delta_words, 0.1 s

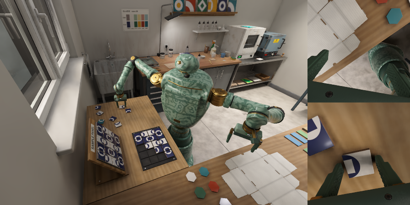R -296 829 1066, 0 100 0, -99 0 -16, 61. L 481 618 469, 0 100 0, -86 0 51, 110. Base. Camera 847, 1 59 81, 100 -2 0

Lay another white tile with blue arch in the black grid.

R right 1 close 40 L right 0 B500500500
